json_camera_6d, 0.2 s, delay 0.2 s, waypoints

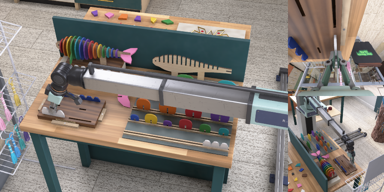R -382 55 1855, -31 61 73, -24 69 -68, 5. Base. Camera 1384, -4 -71 -70
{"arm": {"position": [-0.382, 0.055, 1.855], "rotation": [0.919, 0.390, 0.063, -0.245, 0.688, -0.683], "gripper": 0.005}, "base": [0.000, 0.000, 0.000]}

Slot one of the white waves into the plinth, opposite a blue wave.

{"arm": {"position": [-0.382, 0.063, 1.862], "rotation": [0.926, 0.376, 0.043, -0.245, 0.682, -0.689], "gripper": 0.000}, "base": [0.000, 0.001, 0.000]}
